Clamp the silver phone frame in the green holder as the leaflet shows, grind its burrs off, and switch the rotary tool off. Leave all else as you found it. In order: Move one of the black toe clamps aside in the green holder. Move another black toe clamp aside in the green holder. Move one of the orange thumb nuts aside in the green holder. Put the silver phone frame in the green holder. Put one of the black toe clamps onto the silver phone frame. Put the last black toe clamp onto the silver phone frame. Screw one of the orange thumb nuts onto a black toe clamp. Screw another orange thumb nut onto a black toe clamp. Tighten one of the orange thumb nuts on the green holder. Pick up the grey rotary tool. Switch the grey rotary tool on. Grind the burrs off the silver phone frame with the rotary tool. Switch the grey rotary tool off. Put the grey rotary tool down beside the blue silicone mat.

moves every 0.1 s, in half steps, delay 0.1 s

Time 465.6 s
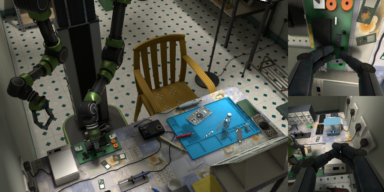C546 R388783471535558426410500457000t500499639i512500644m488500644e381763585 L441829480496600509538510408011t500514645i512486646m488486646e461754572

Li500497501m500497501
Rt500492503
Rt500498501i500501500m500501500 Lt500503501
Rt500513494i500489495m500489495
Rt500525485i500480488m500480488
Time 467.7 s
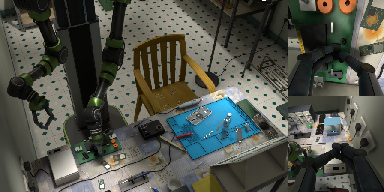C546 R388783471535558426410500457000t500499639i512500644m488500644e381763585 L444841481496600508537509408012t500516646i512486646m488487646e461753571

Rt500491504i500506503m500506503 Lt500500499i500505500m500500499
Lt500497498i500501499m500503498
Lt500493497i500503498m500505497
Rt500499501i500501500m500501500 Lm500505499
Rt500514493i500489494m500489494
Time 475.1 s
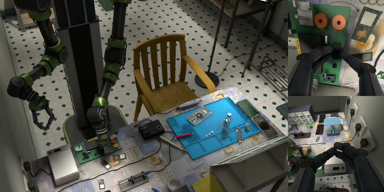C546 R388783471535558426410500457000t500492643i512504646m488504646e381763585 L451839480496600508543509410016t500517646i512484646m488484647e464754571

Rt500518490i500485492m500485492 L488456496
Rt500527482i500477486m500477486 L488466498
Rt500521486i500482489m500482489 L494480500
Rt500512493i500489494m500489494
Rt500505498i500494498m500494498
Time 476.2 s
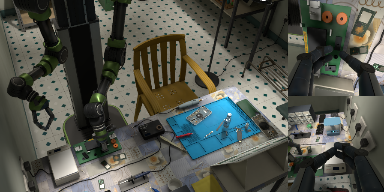C546 R388783471535558426410500457000t500493642i512505646m488505646e381763585 L449830480495600508549509413014t500516646i512485646m488486647e463754572

Rt500511494i500490495m500490495 L487470499500398500500
Rt500523486i500480489m500480489 L487476499500386500500
Rt500526483i500478486m500478486 L485478500500380500500
Rt500516491i500486492m500486492 L483480500502378499500
Rt500508496i500492496m500492496 L480482499502378499500
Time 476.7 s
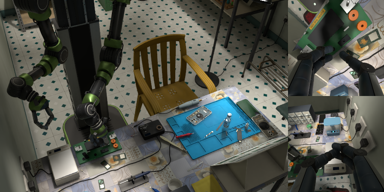C546 R388783471535558426410500457000t500501638i512499643m488499643e381763585 L446825479490599503594510467013t500516646i512485646m488486647e459750565

Rt500502499i500497499m500497499 L478484500502378499500
Rt500496502i500502501m500502501 L478486500500380500500
Rt500491504i500506503m500506503 L477486501500380500500
Rt500491504 L477490501498380501500
Ri500505502 L477490501495378504500
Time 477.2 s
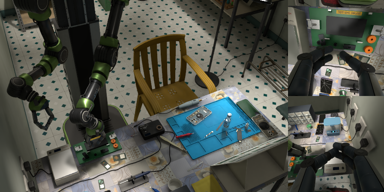C546 R388783471535558426410500457000t500494641i512504646m488504646e381763586 L440822478492599493582511557013t500516646i512485646m488486647e454737550

Ri500502501 L477494501494378507500
Rt500512494i500491495m500491495 L477496501494378507500
Rt500524486i500480489m500481489 L477496501497378508500
Rt500526483i500478487m500478487 L477498501500378506500
Rt500516491i500485492m500485492 L476498499502378506500
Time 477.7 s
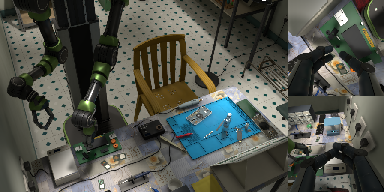C546 R388783471535558426410500457000t500500638i512500643m488500643e381763586 L435822477498599485510516598013t500516646i512485646m488486647e456734547

Rt500508496i500492496m500492496 L474498499504380505500
Rt500502500i500497499m500497499 L474498499506380504500
Rt500497502i500502501m500502501 L476500499509378505500
Rt500491504i500506503m500506503 L478504498508378503500
L478508500508378503500
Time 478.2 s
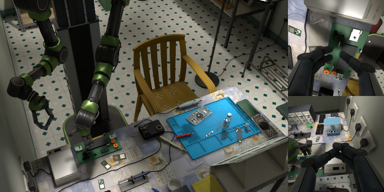C546 R388783471535558426410500457000t500498640i512502645m488502645e381763586 L430822477506599490438512578013t500516646i512485646m488486647e457735548

Rt500492503 L478514500505378502500
L481516501501378502500
Rt500511494i500491495m500491495 L483518500498380501500
Rt500524486i500481489m500481489 L487520501498384501500
Rt500526483i500478486m500478486 L492520501498392501500
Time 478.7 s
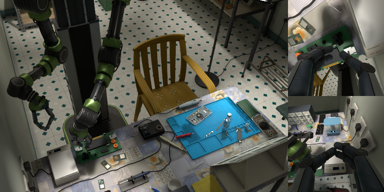C546 R388783471535558426410500457000t500495640i512502645m488502645e381763586 L426825476510599500401510505013t500516646i512485646m488486647e459742555

Rt500516491i500485492m500485492 L494520500498400501500
Rt500508496i500492496m500492496 L494516502498412501500
Rt500502500i500497499m500497499 L494514500498424501500
Rt500496502i500501501m500501501 L494516502498440501500
Rt500491504i500506503m500506503 L494518500498456501500
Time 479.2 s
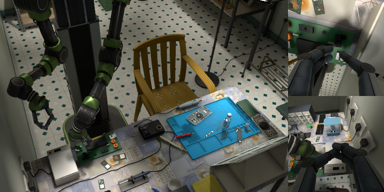C546 R388783471535558426410500457000t500499639i512501644m488501644e381763585 L425829476508599506418510443013t500516646i512485646m488486647e458747562

Rt500491504 L496516501498472501500
hold
L499504503
Rt500511494i500491495m500491495
Rt500524486i500481489m500481489
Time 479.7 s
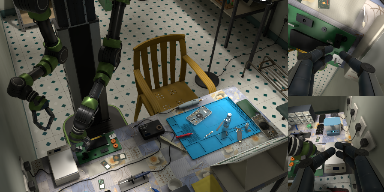C546 R388783471535558426410500457000t500491643i512505647m488505646e381763585 L424831476506600507429509430013t500516646i512485646m488486647e458748563

Rt500526483i500478487m500478487
Rt500516490i500485492m500485492 L503502501
Rt500508496i500491496m500491496 L510514494499500498500
Rt500502499i500497499m500497499 L516528487
Rt500496502i500501501m500501501 L518538486
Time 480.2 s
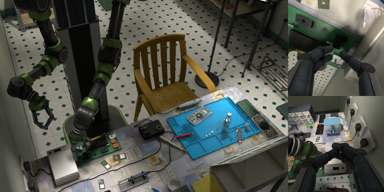C546 R388783471535558426410500457000t500499639i512500644m488500644e381763585 L425834475507600507429510430013t500516646i512485646m488486647e457747561

Rt500491504i500506503m500506503 L515540490
L509536494
Rt500493503 L506528498
L503516501
Rt500511494i500491495m500491495
